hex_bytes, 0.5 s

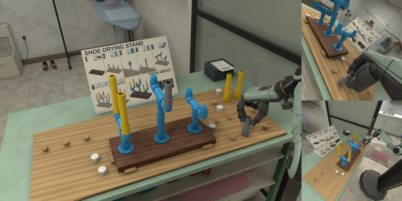R 336 605 755, -7 99 8, -72 -10 68, 16, tips 19 37 149, 31 73 150, 9 71 150, -13 48 80. Base. Camera 695, -3 55 83, 100 6 0

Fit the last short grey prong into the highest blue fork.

804819742800800800FFF81B92479A7E77657CF7FA7A27C98007FE7BA800800800
